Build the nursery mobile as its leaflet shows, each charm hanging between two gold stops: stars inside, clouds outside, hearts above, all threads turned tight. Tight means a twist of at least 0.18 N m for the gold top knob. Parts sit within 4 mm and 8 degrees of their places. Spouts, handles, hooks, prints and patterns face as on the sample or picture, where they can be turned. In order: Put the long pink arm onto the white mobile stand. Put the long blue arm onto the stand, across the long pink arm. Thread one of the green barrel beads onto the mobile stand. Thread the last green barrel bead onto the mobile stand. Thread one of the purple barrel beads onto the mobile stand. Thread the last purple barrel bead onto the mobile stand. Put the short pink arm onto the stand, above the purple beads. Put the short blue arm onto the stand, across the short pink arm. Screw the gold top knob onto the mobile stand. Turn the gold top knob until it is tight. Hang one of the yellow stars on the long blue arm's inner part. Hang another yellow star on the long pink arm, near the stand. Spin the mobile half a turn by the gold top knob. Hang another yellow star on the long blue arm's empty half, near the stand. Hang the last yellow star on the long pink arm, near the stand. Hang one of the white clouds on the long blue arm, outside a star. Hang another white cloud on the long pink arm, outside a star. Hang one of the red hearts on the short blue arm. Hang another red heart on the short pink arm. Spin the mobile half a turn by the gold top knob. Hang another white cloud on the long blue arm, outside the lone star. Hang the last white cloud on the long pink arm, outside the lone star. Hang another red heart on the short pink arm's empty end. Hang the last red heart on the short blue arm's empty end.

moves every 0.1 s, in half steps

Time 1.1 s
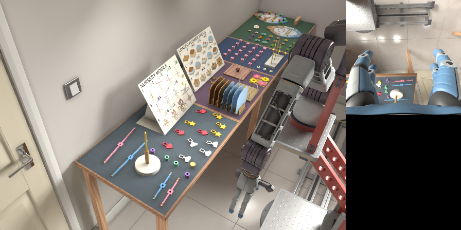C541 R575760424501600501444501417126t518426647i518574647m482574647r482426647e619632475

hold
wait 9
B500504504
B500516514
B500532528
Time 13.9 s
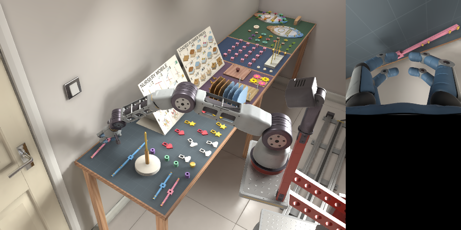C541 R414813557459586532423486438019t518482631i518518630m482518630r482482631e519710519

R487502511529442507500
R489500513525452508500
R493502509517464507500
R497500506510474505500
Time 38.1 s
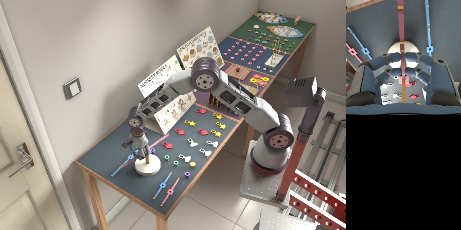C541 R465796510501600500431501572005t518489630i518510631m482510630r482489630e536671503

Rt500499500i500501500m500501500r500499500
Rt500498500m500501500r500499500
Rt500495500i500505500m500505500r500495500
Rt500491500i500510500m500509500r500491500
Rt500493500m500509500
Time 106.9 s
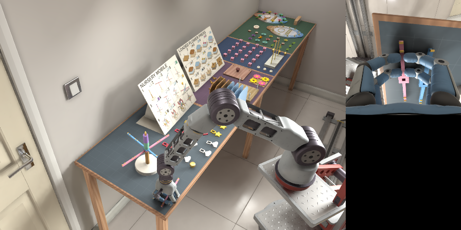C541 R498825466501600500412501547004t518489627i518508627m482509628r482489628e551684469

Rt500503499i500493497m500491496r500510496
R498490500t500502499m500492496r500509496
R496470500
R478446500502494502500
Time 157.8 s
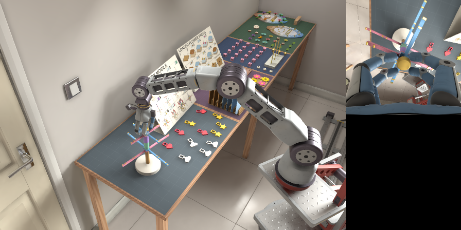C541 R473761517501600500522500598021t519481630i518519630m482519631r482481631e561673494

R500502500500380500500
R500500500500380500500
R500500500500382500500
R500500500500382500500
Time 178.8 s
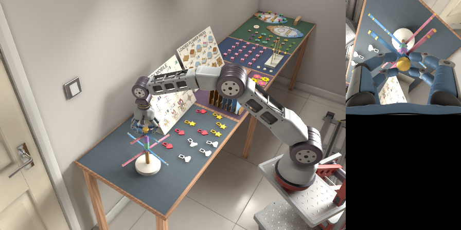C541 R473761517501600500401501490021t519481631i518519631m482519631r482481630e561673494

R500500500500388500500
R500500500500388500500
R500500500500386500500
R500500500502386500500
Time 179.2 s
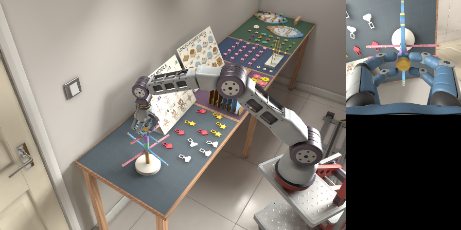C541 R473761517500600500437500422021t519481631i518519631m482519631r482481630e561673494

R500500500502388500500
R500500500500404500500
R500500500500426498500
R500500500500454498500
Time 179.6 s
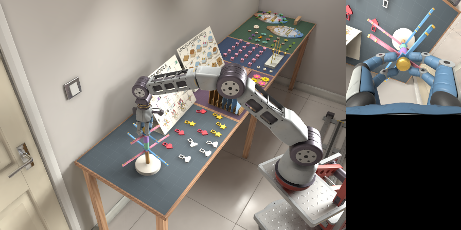C541 R473761517501600500493500400021t519481631i518519631m482519631r482481630e561673494

R500500500500480500500
hold
hold
hold
Rt500502500i500497500m500498500r500502500
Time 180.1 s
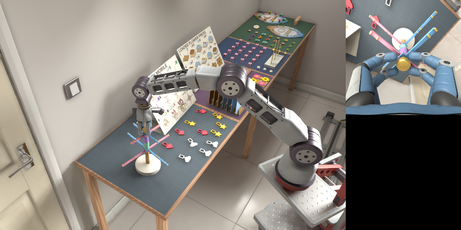C541 R473761518501600500498500400021t519482631i518519631m482519631r482481630e561673494

Rt500505500i500495500m500495500r500505500
Ri500495500
Rt500504500i500495500m500495500r500505500
Rt500503500i500495500m500495500r500505500
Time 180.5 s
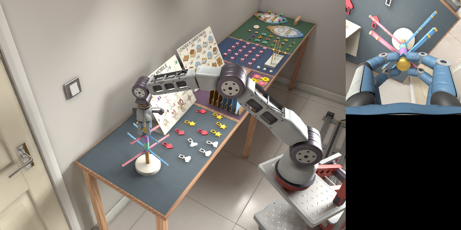C541 R473761518501600500498500400011t519486631i518514631m482514631r482486630e561673494

Rt500503500i500495500m500495500r500505500
Rt500503500i500495500m500499500r500499500
Rt500504500i500495500m500501500r500499500
Rt500504499i500500499
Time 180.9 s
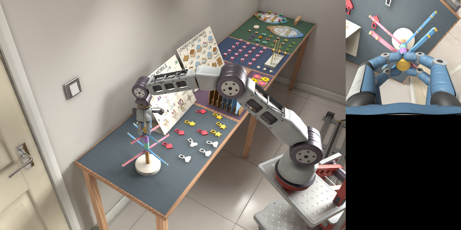C541 R473761517501600500498500400001t519491631i518508631m482512631r482487631e561673494

Rt500505499
Rt500505499
Rt500501499i500495498m500496498r500504498
Rt500502497i500491496m500492496r500508496
Rt500503496i500489494m500489494r500510494
R498500500500506500500t500503497i500492496m500492495r500508495
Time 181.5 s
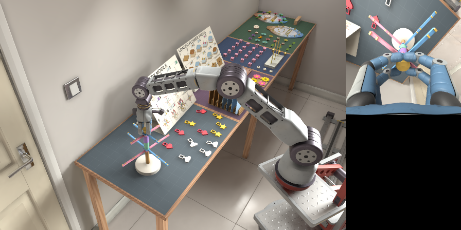C541 R473762517501600500498500400000t519494629i518507630m482511631r482488631e561673494

R498502500500526500500i500491496m500492495r500509495
R498506502500550500500t500503498i500491496m500492495r500510495
R498510502500580500500i500491495m500491494r500510494
R498514502500602500500t500505498i500491496m500491495
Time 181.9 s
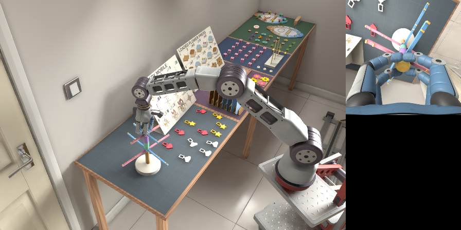C541 R473762517501600500475500403000t519494629i518505629m482510630r482490630e561673494

R498514502500612502500
R498512502500614500500
R498512502500616500500r500508496
R500512502500616500500
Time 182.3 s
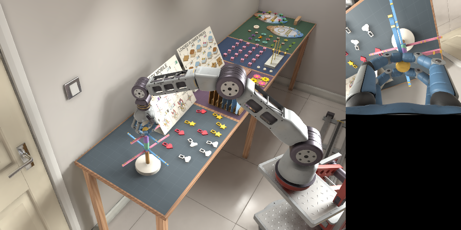C541 R473762517501600500410501456000t519493629i518505628m482509629r482491629e561673494

R500512502500614500500
R500500500500478500500
hold
R500502500
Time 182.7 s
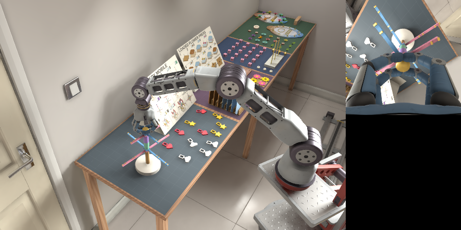C541 R473762517501600499404500471000t519494629i518506629m482508630r482490630e561673495

Ri500490496m500492495r500510495
hold
hold
R500504500502506500500
R500506500502512500500
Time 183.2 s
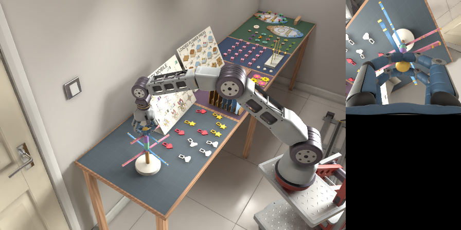C541 R473762517501600499406500467000t519495629i518506629m482508630r482490630e561673494

R500508500500520500500
R500510500500526500500t500505497
R500512500502530500500
R500510500502530500500
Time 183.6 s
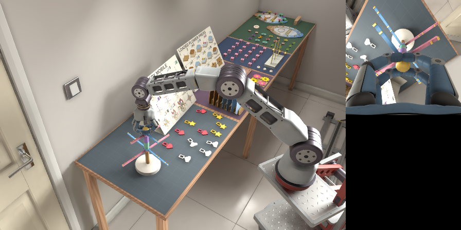C541 R473762517501600499402500483000t519493629i518504628m482509630r482491630e561673495

R500510500500532500500
R500510500500530500500
R500510500502524500500
R500510498502516500500
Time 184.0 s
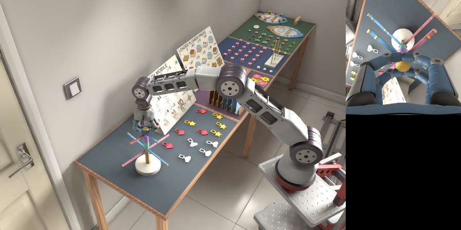C541 R473762517500600499400500501000t519493629i518504628m482508629r482494629e561673495

R500510498500514498500
R500510498500512498500
R500510498500512498500
R500508498502512500500
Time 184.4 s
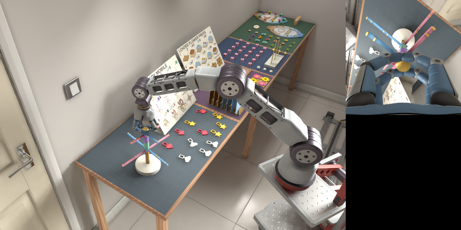C541 R473762517501600499400501507000t519493629i518503628m482508629r482495628e561673495

R500508498502514500500
R500510498500514500500
R498510498500512498500
R498510498500512498500
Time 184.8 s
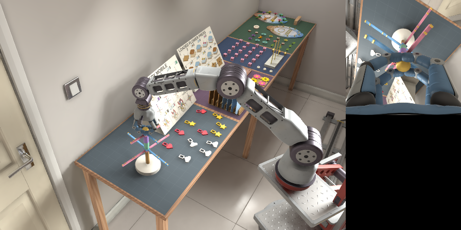C541 R473762517500600499401500514000t519492629i518503628m482508629r482495628e561673495

R500508498502512500500
R500510498502514500500
R500510498500514498500
R500508500500514498500
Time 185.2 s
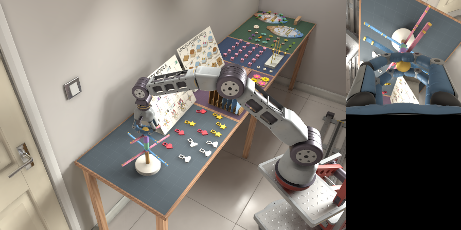C541 R473762517500600500402500521000t519492629i518503628m482508629r482495628e561673495

R500508500500512500500
R500508500502512500500
R500508498500514498500
R500508498500514498500
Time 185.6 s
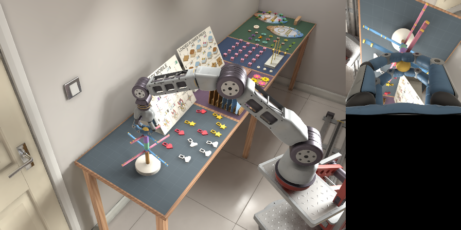C541 R473762517500600499404501528000t519492629i518503628m482508629r482495628e561673495

R498510500500514500500
R498508500502512500500
R500508500502512498500
R500508500500514498500
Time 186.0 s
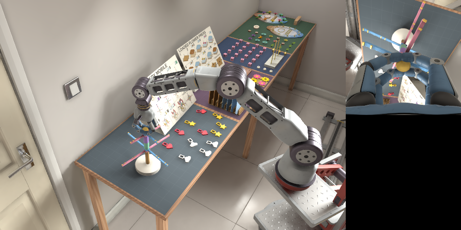C541 R473762517500600500406500534000t519492629i518503628m482508629r482495628e561673494

R500510500500514498500
R500508500500514500500
R500508500502514500500
R500508500502514498500
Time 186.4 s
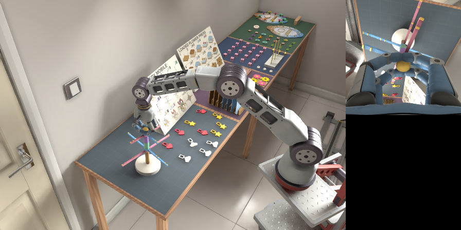C541 R473762517500600499409500542000t519492629i518503628m482508629r482495628e561673495

R498508500500512498500
R498508500500514498500
R500508500500514500500
R500510500502514500500
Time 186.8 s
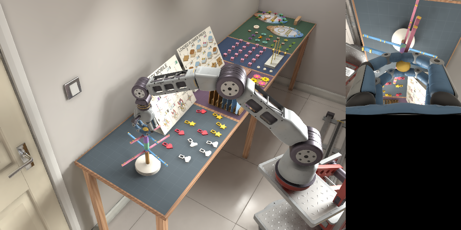C541 R473762517500600499412501548000t519492629i518503628m482508629r482496628e561673495

R500510500500514498500
R500508500500514498500
R500508500500514498500
R500508500502514500500
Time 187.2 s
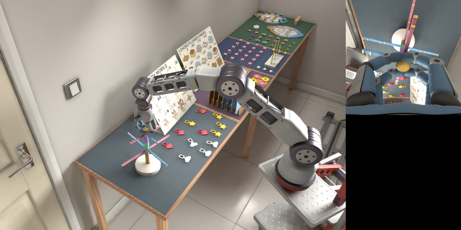C541 R473762517500600499416501554000t519492629i518502628m482509629r482496628e561673495

R500510500502514498500
R500510500500514498500
R500508500500514498500
R500508500500514498500
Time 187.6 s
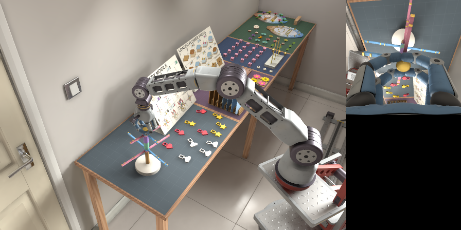C541 R473762517500600499420501560000t519492629i518502628m482509629r482496628e561673495

R500508500502514498500
R500508500500514498500r500503497
R500500500500496500500
hold
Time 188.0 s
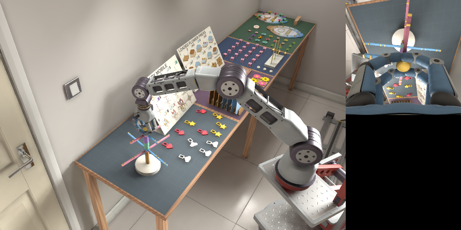C541 R473762517500600499422501562000t519492629i518502629m482509629r482496628e561673495

hold
hold
hold
R500502500500500500500
R500504500500496500500
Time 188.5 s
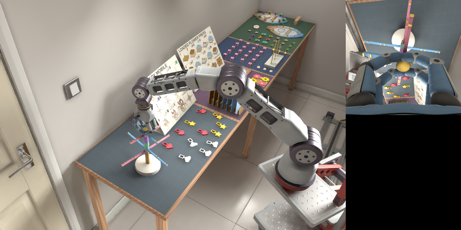C541 R473762517500600499420501560000t519492630i518503629m482509629r482496629e561673495

R500508500500492500500
R500510500500488498500
R500510500500486498500
R500510500500486500500
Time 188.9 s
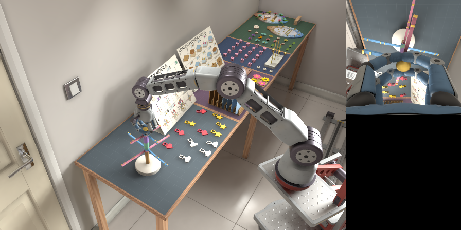C541 R473762517500600499416501554000t519492629i518503629m482508629r482495628e561673495

R500510500502486500500
R500508500502486498500
R500508500500486498500
R500510500500484500500
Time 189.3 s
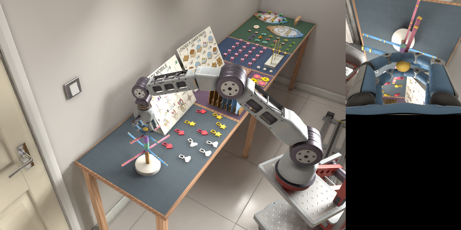C541 R473762517500600499410501544000t519493629i518504629m482506629r482494628e561673495

R500510500500484500500
R500508500502484500500
R500508500500484498500
R500508500500484498500
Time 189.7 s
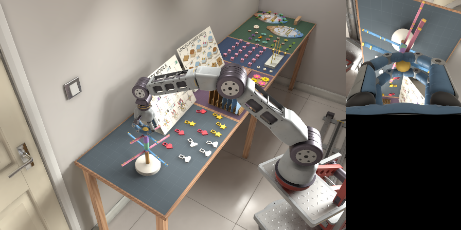C541 R473762517500600499406500534000t519494629i518505629m482505628r482493628e561673495

R500508500500486498500
R500508500502490500500
hold
hold
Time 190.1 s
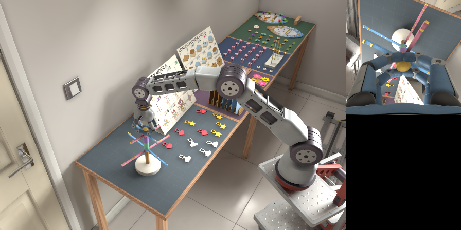C541 R473762517500600499404500528000t519495629i518506629m482504628r482492628e561673495

R500508500500502500500
R500508500500506498500
R500508500500510498500
R500508500500514498500
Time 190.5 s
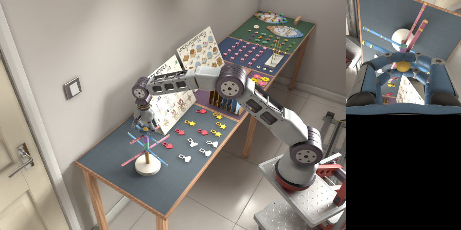C541 R473762517500600499405501531000t519494629i518506629m482505628r482492628e561673495

R500508500500516500500
R500508500502518500500
R500508500502514500500
R500508500500512498500
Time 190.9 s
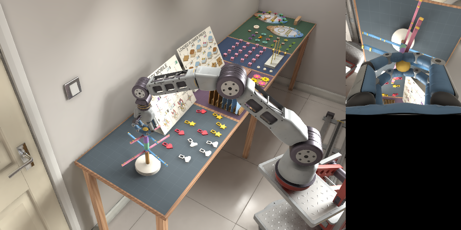C541 R473762517500600499409500542000t519494629i518505629m482506628r482493628e561673495

hold
Ri500491496
Rr500506497
hold
hold
R500500500500500500500
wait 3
Ri500492496m500494497r500505497
Rt500499499i500500499m500501499r500499499
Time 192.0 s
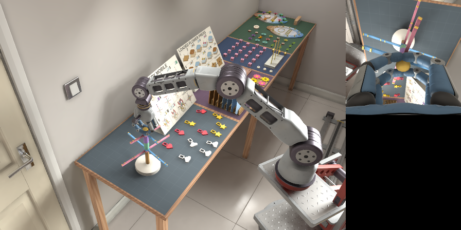C541 R473762517500600498410501544000t519493630i518504629m482506629r482494629e561673495

Rt500489502i500512501m500510501r500490501
Rt500485502i500518502m500515502r500485502
Rt500486502i500519502m500516502r500484502
Rt499494500i500517503m500513503r500489502
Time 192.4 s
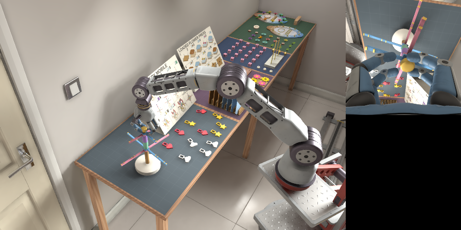C541 R473762517500600499410501544022t519478632i518516628m482518629r482480630e561673495

Ri500514503m500510502r500496501
Rm500507502r500500501
Ri500499500m500499500r500501500
Ri500495500m500496500
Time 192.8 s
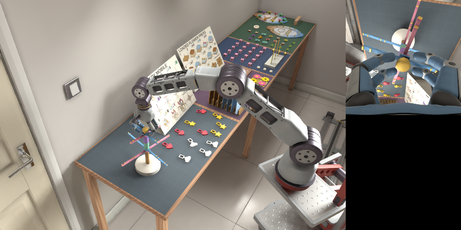C541 R473762517500600499410501545033t518478631i518527631m482526631r482478631e561673495

Rt500501500
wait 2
Rt500499500i500501500m500501500r500499500
hold
R500494500
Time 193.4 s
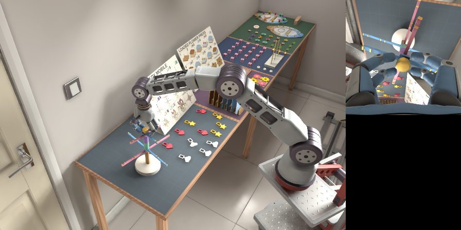C541 R473762517500600499410501545029t518478631i518523631m482523631r482477631e561673495

R502478502500502500500
R510466517500512496500
R529464552497534488500
R548482584496552482500
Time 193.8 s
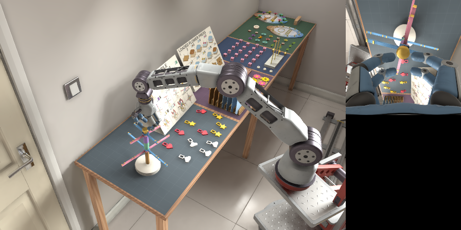C541 R475757521504600498415504553029t518478631i518523631m482523631r482477631e562673497

R558510605498560480500
R558538607502560480500
R558560607504556480500
R557566601504550482500
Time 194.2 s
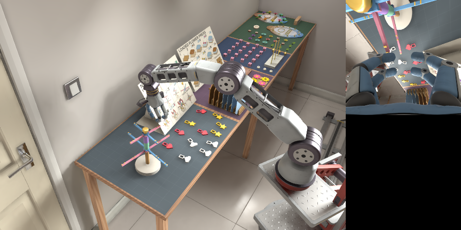C541 R489764545517598494449514585029t518478631i518523631m482523631r482477631e562678509

R557574597507546483500
R561576593509544483500
R562578591509544483500
R564578591509544485500
